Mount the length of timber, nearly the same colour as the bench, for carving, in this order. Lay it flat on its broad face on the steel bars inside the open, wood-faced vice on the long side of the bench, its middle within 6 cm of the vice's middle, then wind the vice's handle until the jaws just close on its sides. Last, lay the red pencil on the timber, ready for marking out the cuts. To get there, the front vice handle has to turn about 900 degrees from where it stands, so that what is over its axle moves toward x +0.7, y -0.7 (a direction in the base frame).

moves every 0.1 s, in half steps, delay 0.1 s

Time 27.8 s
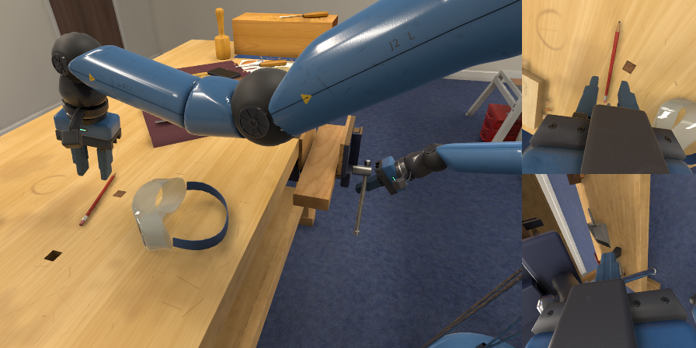C535 R566659454424560525557580481000e654583385 L414593389477597508597524496034e500544352

R476428428507498520500 L497498497
R484404453509500526500 L500498497
R497394487510500531500 L500498500
R505390522510500531500
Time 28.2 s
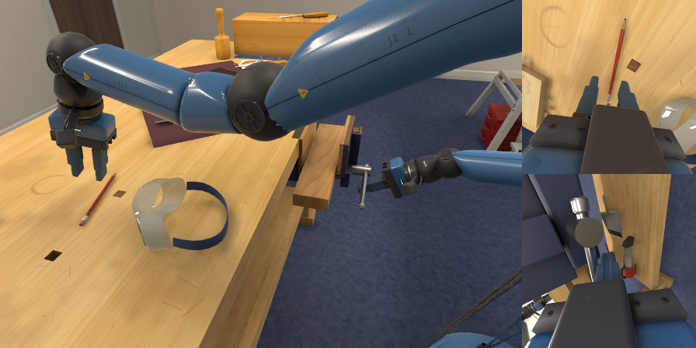C535 R564642444415545527543589486000e663585373 L413593388476597507597524496034e500543352

R512408539508500525500 L501500502
R514438538507500518500 L502500499
R510464531
R506484516
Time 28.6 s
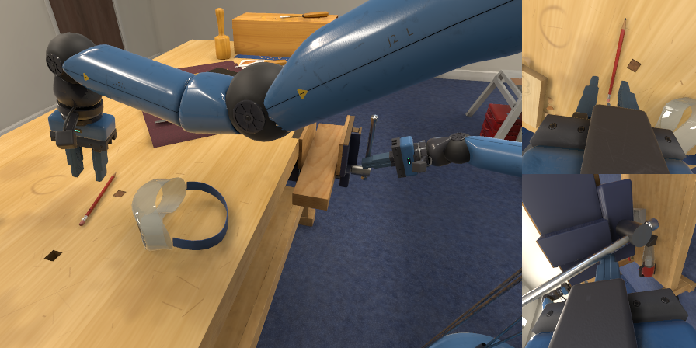C535 R566629451410533529531594489000e664585373 L413593388476597508597524496034e500543352

R502494506501500502500
hold
hold
hold
R507494518501500502500 L500510500501500502486
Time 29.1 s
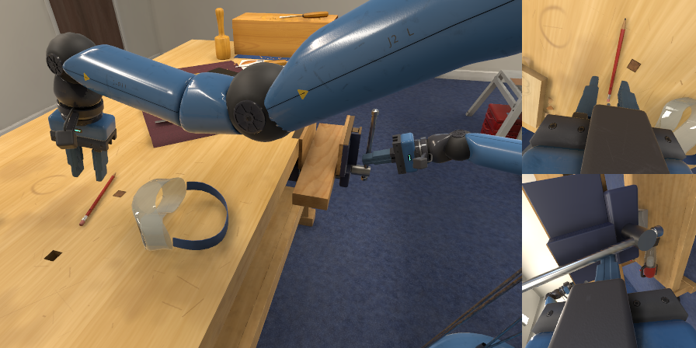C535 R566628452410532529531595490000e664585373 L413593388476597508597524496034e500543352

R514494535 L498522501
R520502561500502500500 L497540503500498500500
R526518580499502496500 L497550505
R524546582497502487500 L498546504500498500500
